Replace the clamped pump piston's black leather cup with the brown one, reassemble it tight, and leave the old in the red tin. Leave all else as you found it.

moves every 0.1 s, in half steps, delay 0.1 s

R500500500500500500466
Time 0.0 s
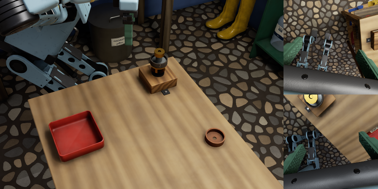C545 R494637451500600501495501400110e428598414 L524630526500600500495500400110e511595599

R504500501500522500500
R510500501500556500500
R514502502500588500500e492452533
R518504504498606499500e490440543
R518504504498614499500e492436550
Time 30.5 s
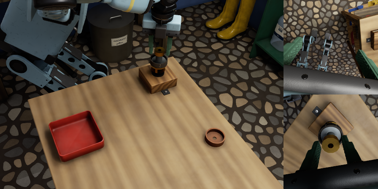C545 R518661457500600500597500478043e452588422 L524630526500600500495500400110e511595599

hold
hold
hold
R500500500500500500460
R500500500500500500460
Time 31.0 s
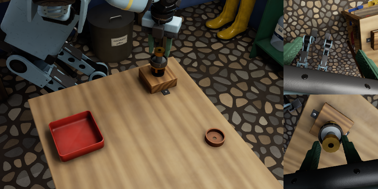C545 R518661457500600500594500467041e451586424 L524630526500600500495500400110e511595599

R500500500500500500466
hold
R500500500500472500500
R500500500500426500500
R499500502500394500500
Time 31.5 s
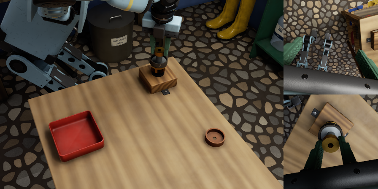C545 R518661457500600500598500481032e451587423 L524630526500600500495500400110e511595599

R499500502500384500500e507540473
R499500502501382503500
R499500502501382503500
R499500502499382502500
R499500502499382502500
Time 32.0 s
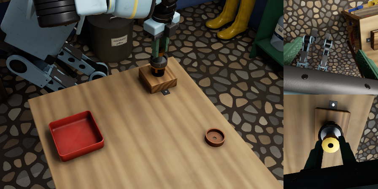C545 R518661457500600500555500584032e453597416 L524630526500600500495500400110e511595599

R499500502501382503500
R498500499501382503500e507530485
R498500499499382502500
R500500500499382502500
R500498500501382503500
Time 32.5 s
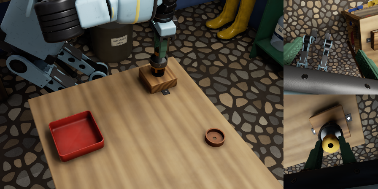C545 R518661457500600500451500587032e455604413 L524630526500600500495500400110e511595599

R500498500499382502500
R500498500499384502500
R500496500501382503500e506518494
R500496500501382503500
R500496500501382503500
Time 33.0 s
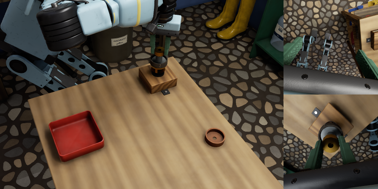C545 R518661457500600500400500497032e456608411 L524630526500600500495500400110e511595599

R500494500501382503500
R500494500499382502500
R500492500499382502500
R500490500499382502500e507512498
R500492500499382502500
